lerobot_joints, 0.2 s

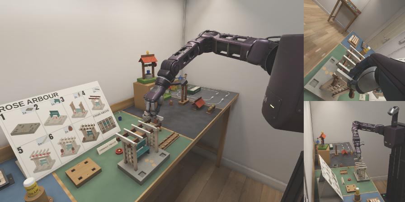R joints 105 42 -119 111 94 -28 -2, 474 -41 187, 4 5 -100, 40 91 6, 1, tips 12 33 104, 21 45 106, 5 47 105, -8 35 48, -17 32 46. Torso joints 742. Base. Camera 285 479 471, 33 -86 -38, -94 -35 -3
{"j1.pos": 105.1, "j2.pos": 42.4, "j3.pos": -119.2, "j4.pos": 111.0, "j5.pos": 94.1, "j6.pos": -27.9, "j7.pos": -1.6, "grip.pos": 1, "thumb_x.pos": 12.1, "thumb_y.pos": 32.7, "thumb_z.pos": 104.2, "index_x.pos": 21.2, "index_y.pos": 45.4, "index_z.pos": 105.8, "middle_x.pos": 5.3, "middle_y.pos": 46.9, "middle_z.pos": 105.5, "ring_x.pos": -7.9, "ring_y.pos": 34.7, "ring_z.pos": 47.8, "little_x.pos": -17.0, "little_y.pos": 32.3, "little_z.pos": 45.7, "t1.pos": 741.5, "forward.pos": 0.0, "left.pos": 0.0, "turn_left.pos": 0.0}

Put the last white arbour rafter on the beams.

{"j1.pos": 103.6, "j2.pos": 42.1, "j3.pos": -119.8, "j4.pos": 110.7, "j5.pos": 91.9, "j6.pos": -26.6, "j7.pos": -0.6, "grip.pos": 0, "thumb_x.pos": 14.2, "thumb_y.pos": 49.0, "thumb_z.pos": 97.4, "index_x.pos": 18.3, "index_y.pos": 36.0, "index_z.pos": 102.1, "middle_x.pos": 5.2, "middle_y.pos": 38.6, "middle_z.pos": 101.2, "ring_x.pos": -8.0, "ring_y.pos": 34.8, "ring_z.pos": 47.4, "little_x.pos": -16.4, "little_y.pos": 32.2, "little_z.pos": 45.9, "t1.pos": 741.6, "forward.pos": 0.0, "left.pos": 0.1, "turn_left.pos": 0.0}
